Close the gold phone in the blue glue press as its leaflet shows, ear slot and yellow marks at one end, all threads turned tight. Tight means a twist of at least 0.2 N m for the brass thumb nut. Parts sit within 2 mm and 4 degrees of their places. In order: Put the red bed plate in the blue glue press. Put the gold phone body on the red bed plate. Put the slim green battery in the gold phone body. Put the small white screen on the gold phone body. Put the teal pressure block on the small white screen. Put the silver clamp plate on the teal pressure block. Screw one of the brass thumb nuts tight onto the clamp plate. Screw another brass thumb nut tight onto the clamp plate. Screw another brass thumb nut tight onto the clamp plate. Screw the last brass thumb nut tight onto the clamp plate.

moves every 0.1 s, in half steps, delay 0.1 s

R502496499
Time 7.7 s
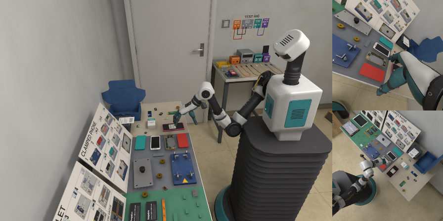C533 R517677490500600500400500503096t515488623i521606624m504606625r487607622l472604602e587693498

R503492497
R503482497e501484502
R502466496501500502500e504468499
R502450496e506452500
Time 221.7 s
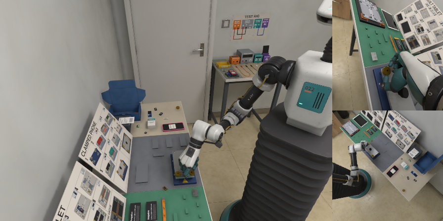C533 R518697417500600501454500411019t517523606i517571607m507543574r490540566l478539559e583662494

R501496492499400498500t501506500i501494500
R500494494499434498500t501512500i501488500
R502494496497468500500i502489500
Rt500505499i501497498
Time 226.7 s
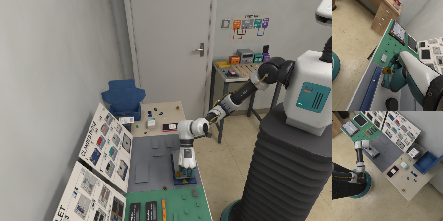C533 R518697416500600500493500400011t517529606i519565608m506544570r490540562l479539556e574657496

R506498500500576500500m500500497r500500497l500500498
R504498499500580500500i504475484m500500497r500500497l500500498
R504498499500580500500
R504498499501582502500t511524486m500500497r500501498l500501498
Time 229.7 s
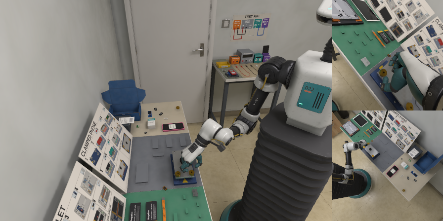C533 R518689418498600498410497456024t517520607i517574608m506544574r490540566l479539559e597670479

R470480583482534525500
R466496589481538530500
R466500589482538531500
R466502587484538534500
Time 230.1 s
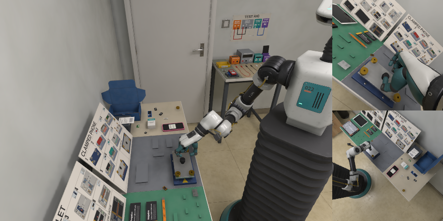C533 R511683433481597489405479477024t517520607i517574608m506544574r490540566l479539559e594660504

R468502582487538534500
R466502584490538537500
R466502584493538538500
R466504581494536536500
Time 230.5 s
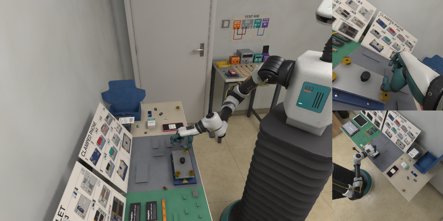C533 R504683450456589488410456504024t517520607i517574608m506544574r490540566l479539559e594648520

R467504575497536534500
R472502566499530530500
R477500551501524523500
R484500534501518517500
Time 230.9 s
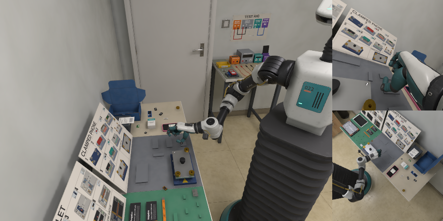C533 R496684467434575499427436526024t517520607i517574608m506544574r490540566l479539559e594646522

R490500519501512510500
R495498510
R498498501501502502500
hold
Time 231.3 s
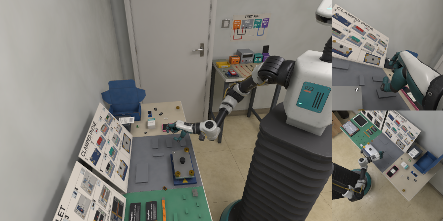C533 R494684472430571504433432530024t517520607i517574608m506544574r490540566l479539559e594647521

hold
hold
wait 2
R497496497
hold
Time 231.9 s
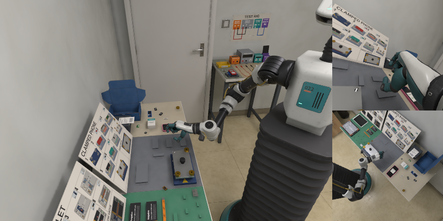C533 R494684472429571505434432530024t517520607i517574608m506544574r490540566l479539559e594647521

hold
hold
B500500499
B500500491
B500500475
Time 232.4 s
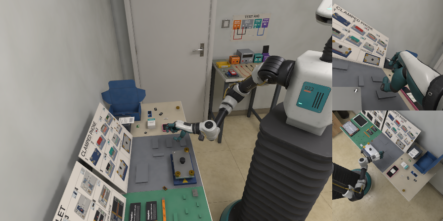C533 R494684472429571505434432530024t517520607i517574608m506544574r490540566l479539559e594647521

B500499458
B501499444
R502498499 B501499435
B500499431
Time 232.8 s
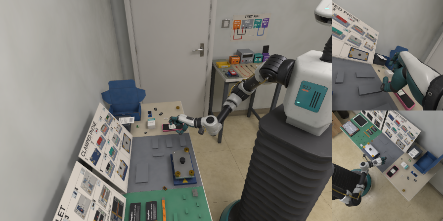C533 R501684495431571516439432540024t517520607i517574608m506544574r490540566l479539559e608647528

B500499433
B500499440
B500499453
B500499470
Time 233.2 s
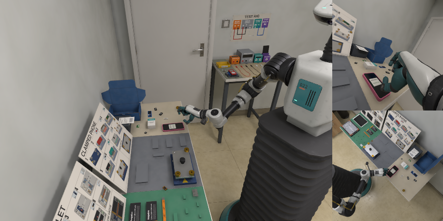C533 R514684519435571527447432550024t517520607i517574608m506544574r490540566l479539559e625647533

B501500487
hold
hold
hold
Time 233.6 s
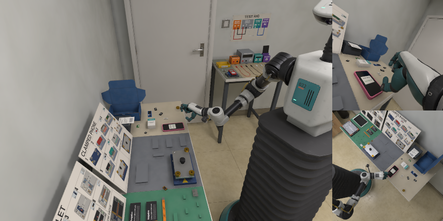C533 R515684522435571529448432551024t517520607i517574608m506544574r490540566l479539559e627647533

hold
hold
hold
hold
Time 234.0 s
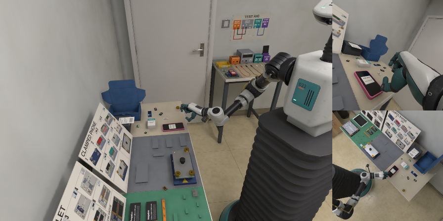C533 R516684522435571529448432551024t517520607i517574608m506544574r490540566l479539559e627647533

R496500519496512493500
R492504543491524484500
R489508567485536476500
R489514583481542471500
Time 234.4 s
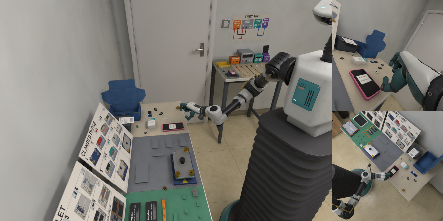C533 R515685527443576532449437559024t517520607i517574608m506544574r490540566l479539559e624646534

R488514591477546470500
R488514594475548471500
R486512595474550472500
R488512597471550475500
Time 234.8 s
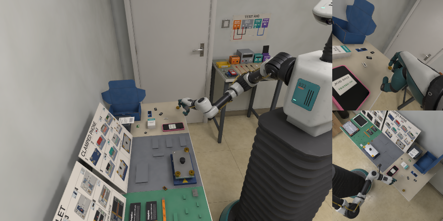C533 R514689545469590531461458582024t517520607i517574608m506544574r490540566l479539559e613639540

R489512596471550478500
R490512597469548479500
R490512597469546482500
R492510593470544486500
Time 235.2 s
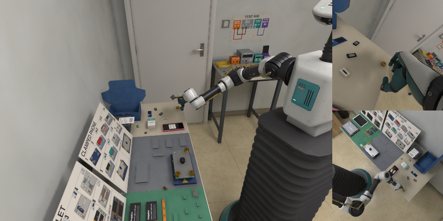C533 R512693564491598518486481597024t517520607i517574608m506544574r490540566l479539559e600630543

R495512575474538491500
R498512557479530494500
R502514533486518496500
R503514513
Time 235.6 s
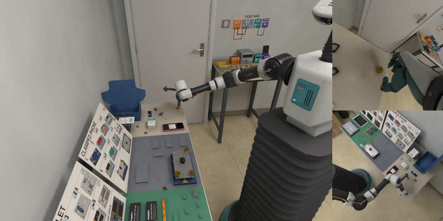C533 R511696579500600501510499600024t517520607i517574608m506544574r490540566l479539559e589633537

R503510500
R502502499
hold
R503498497500502500500
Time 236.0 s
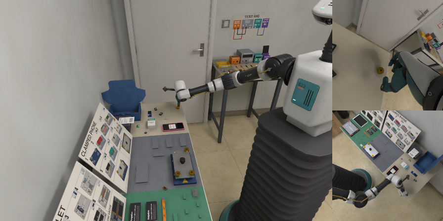C533 R511698579500600500510500599024t517520607i517574608m506544574r490540566l479539559e588634535

hold
hold
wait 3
R503494497
R506492498
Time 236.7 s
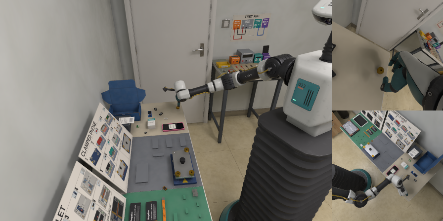C533 R511699579500600500511500599024t517520607i517574608m506544574r490540566l479539559e588634535

hold
R504494499
hold
hold
R492508506
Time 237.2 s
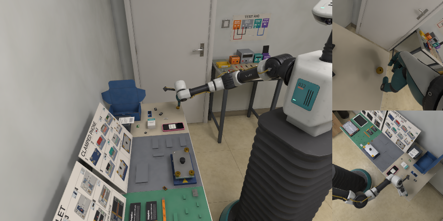C533 R512698579500600500511500599024t517520607i517574608m506544574r490540566l479539559e588634535

R488520513
R489534509
R496538501501498502500
R500534497
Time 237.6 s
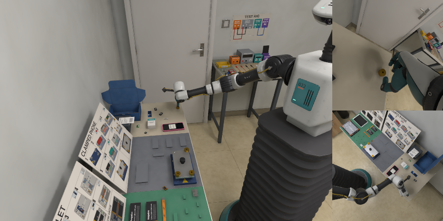C533 R510703582500600500511500599024t517520607i517574608m506544574r490540566l479539559e583639528

R503524497
R503516497
R503510497
hold
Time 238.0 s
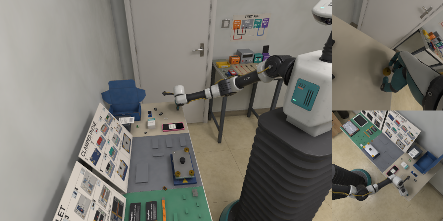C533 R509708581500600500510500599024t517520607i517574608m506544574r490540566l479539559e581640525

hold
hold
Rt500506500i500494500
Rt500505500i500499500
Rt500504499i500497499m500500499r500500499l500501499
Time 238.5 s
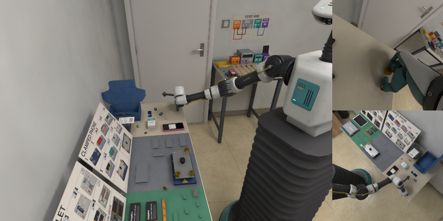C533 R509709581500600500510500599019t517523607i517571608m506544574r490540566l479539559e581641524

Ri501495500m500500501r500500501l501500500
Rt501501500i501495500r500500501
Rt501502500i501495500l500500501
Rt500503500i500496500
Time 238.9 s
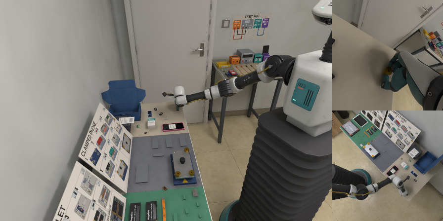C533 R509709581500600500510500599014t517526606i518567608m506544574r490540566l479539559e581641524

Rt500501500i499500500
Rt500500499i500498499m500500499r500500499l500500499
Rt500503499i501495498m500500497r500500497l501500497
Rt500505498i501494497
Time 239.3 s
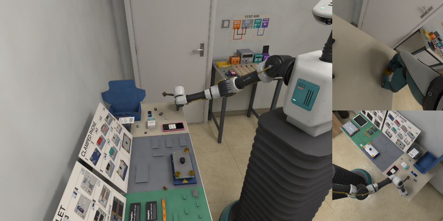C533 R509709581500600500510500599013t517526606i517565608m506544574r490540566l478539559e581641524

Rm500500497r500500497l501501497
Rt501506498i501494498m500500497r500500497
Rm500500497r500500497l500500498
Ri501493498m500500497r500500497l500500498
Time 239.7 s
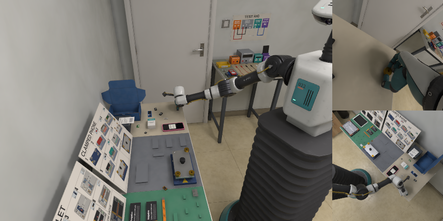C533 R509709581500600500510500599012t517528606i518565608m506544570r490540562l479540556e581641525

R503496497m500500497r500500497l500500498
R502482496
R503456495500498500500m500500497r500501498l500501498
R500434482500490500500
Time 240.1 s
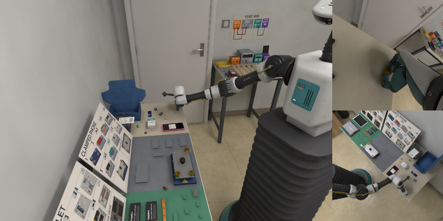C533 R509709581500600500510500599012t518528607i517565608m506544566r490540559l479540553e581641525

R499432456500476500500
R497448429500462500500m500501498r499501499l500501499
R496468409500452500500
R496486399499446498500
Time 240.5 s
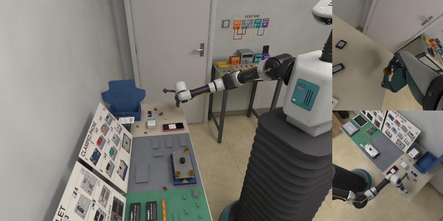C533 R509698575499600501496499600012t518528607i517565608m506544564r490541557l478541552e591633537

R493492396499444498500r500501499
R493494396499442498500
R492492397497442500500
R493494396497442500500
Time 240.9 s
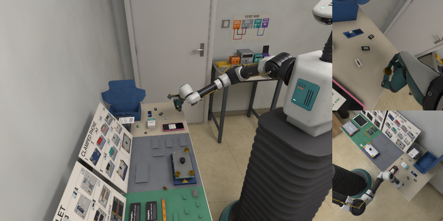C533 R507696553500600501456499590012t518528607i517565608m506545563r490542556l478542551e597626544

R493494399499444498500
R492494397500444500500
R492494397500444500500
R493492399498444501500
